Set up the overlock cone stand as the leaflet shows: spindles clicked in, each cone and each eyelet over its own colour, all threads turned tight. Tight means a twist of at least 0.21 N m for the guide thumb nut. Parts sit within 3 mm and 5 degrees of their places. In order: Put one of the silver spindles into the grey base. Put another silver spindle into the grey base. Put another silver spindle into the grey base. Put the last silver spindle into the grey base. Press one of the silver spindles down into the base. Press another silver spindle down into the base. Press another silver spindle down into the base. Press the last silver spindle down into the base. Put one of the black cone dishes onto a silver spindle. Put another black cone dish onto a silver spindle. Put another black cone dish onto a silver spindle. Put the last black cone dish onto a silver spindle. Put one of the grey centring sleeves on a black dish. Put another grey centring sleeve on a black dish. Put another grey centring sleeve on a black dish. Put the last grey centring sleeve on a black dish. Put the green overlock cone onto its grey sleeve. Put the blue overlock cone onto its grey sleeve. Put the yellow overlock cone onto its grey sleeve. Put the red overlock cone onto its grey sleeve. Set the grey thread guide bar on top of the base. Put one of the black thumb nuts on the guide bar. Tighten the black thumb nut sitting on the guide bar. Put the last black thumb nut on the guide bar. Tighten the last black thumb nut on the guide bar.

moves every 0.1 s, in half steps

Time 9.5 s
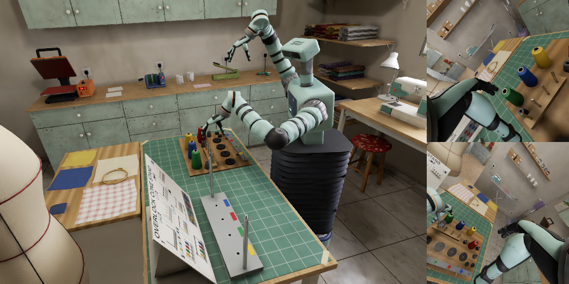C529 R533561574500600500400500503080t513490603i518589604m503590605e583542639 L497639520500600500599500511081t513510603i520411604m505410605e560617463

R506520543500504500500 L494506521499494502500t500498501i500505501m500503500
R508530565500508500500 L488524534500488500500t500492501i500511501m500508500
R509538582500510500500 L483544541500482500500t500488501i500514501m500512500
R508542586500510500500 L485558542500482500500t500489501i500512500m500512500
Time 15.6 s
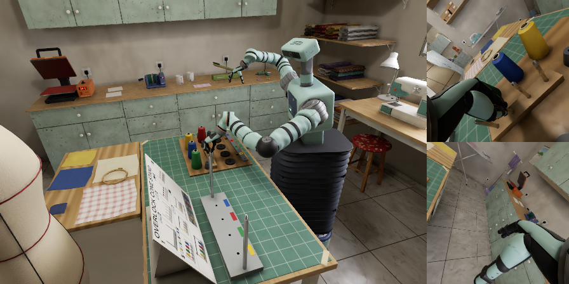C529 R538617677500600500411500545080t513490603i518589604m503590605e620590705 L491669531500600500596500529000t512468605i520459605m506454605e554632474

L501484498i500499500
L501470498
L502462499
L505454497
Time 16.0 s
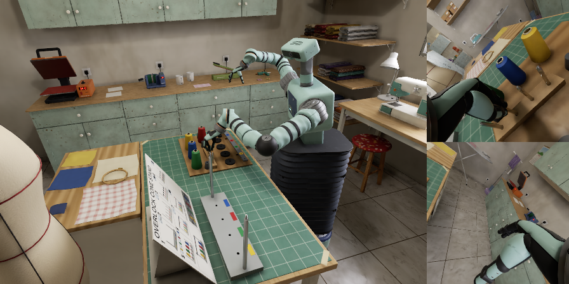C529 R538617677500600500411500545080t513490603i518589604m503590605e620590705 L491666531500600500596500529000t512468605i520459605m506454605e553630473

L507436492
L510422482
L519416466
L528420448
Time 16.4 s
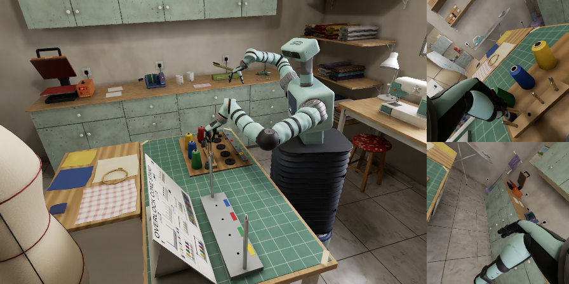C529 R538617677500600500411500545080t513490603i518589604m503590605e621590705 L493649527499600500596500529000t512468605i520459605m506454605e554620470

L538432430
L544450417e554472439
L546468411
L547478408
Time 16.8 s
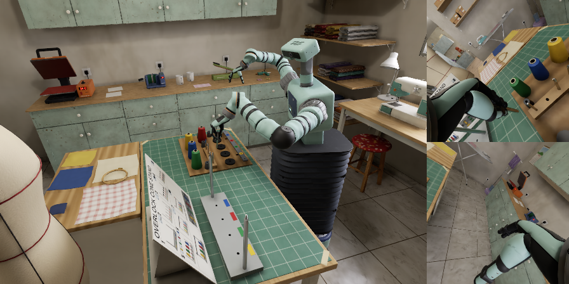C529 R538617677500600500411500545080t513490603i518589604m503590605e620591705 L501639513499600501596501529000t512468605i520459605m506454605e566613456

L547488406
L547494406
L544498403
L540502401
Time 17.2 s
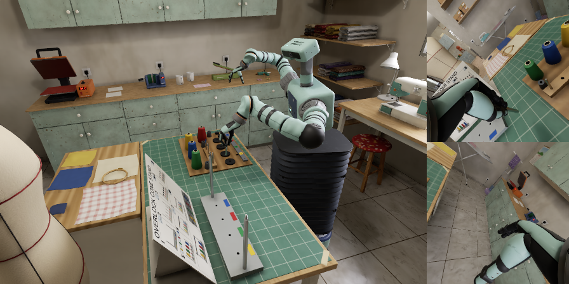C529 R538617677500600500411500545080t513490603i518589604m503590605e620591705 L512637492499600501596501529000t512468605i520459605m506454605e589604444

L533504403
L523506403
L509510402
L491514403
